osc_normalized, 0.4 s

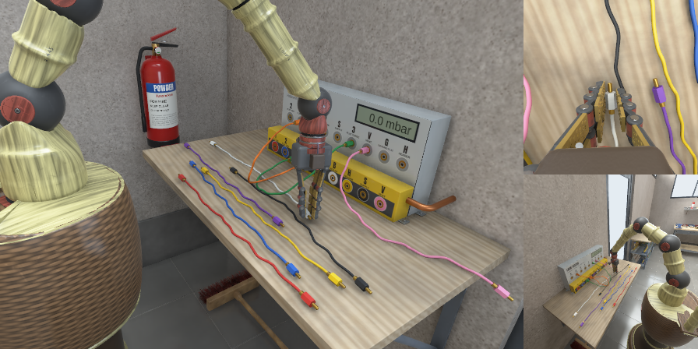R 518 -362 37, -7 -9 -99, -84 55 1, 16. Base. Camera -184 -795 527, 69 58 -43, 66 -75 4

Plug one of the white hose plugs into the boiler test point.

[0.078, -0.110, -0.089, 0.001, -0.004, 0.013, 0.52, 0.000, 0.000, 0.000]
